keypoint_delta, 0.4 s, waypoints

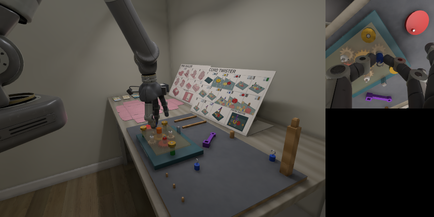R -58 278 663, 2 100 5, 28 -5 96, 12, tips 0 -18 175, 30 96 176, 0 17 178, -30 94 176. Base. Camera 374, -2 32 95, 100 8 0

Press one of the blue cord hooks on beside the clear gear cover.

R500504500503498511496500488t500510496i500501499m500484494r500503499 B500500500
